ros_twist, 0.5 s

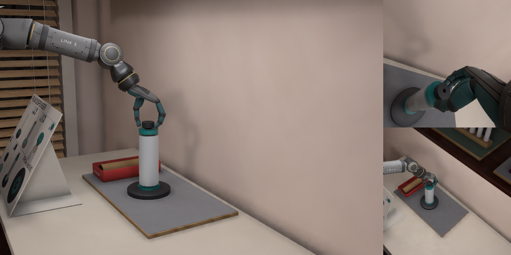R 654 -21 983, -1 0 -100, 85 -52 -1, 40, tips 12 12 105, 18 66 105, 3 64 105. Base. Camera 148 -1105 1241, 50 84 -22, 86 -51 1

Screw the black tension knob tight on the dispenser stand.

twist: {linear: {x: 0.000, y: 0.001, z: 0.003}, angular: {x: 0.01, y: 0.00, z: 1.78}}
gripper: {position: 0.044}
thumb: {thumb_x: -0.001, thumb_y: 0.002, thumb_z: 0.001}
index: {index_x: 0.000, index_y: 0.000, index_z: 0.000}
middle: {middle_x: 0.000, middle_y: 0.000, middle_z: 0.000}
cmd_vel: {linear: {x: 0.000, y: 0.000}, angular: {z: 0.000}}
